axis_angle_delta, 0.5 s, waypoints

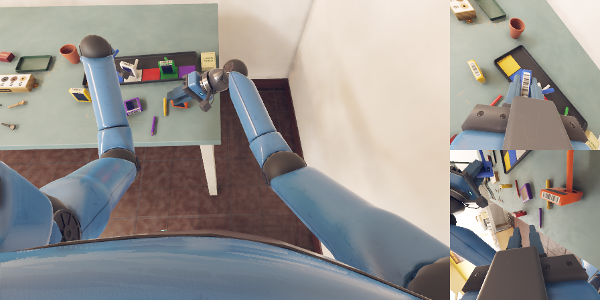R 562 248 123, -12 86 -49, 18 -47 -86, 20. L 674 535 146, 54 51 -67, 79 -58 19, 21. Camera 93 10 733, 45 7 -89, 15 -99 0

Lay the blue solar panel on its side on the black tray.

right position: 0.0 0.0 0.0
left position: 4.6 2.8 -8.2; rotation: 0.85 0.33 0.42 14.8; gripper: 1.0
